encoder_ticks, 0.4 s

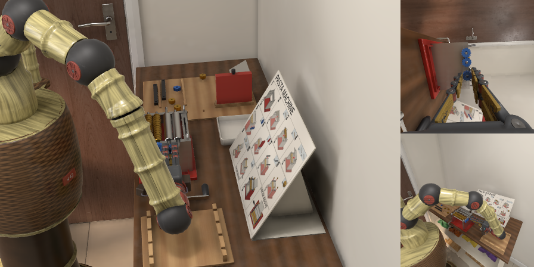R joints 15 52 44 57 50 108 -70, 503 85 111, -47 88 1, 0 -1 100, 23. Torso joints 278. Base. Camera 1177 -1131 1026, -37 77 -52, 91 40 -5
2217,2642,2544,2699,2621,3280,1252,23,278,0,0,2048

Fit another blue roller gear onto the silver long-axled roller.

2212,2632,2551,2710,2622,3273,1246,13,278,0,0,2048
